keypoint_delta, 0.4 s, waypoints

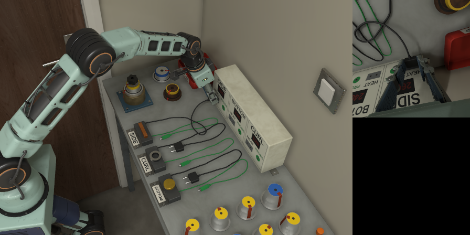R 123 1018 974, 33 93 14, -39 0 92, 32. Camera 1083, 0 76 65, 100 0 0

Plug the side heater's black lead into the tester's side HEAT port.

R498500498505502487493501515
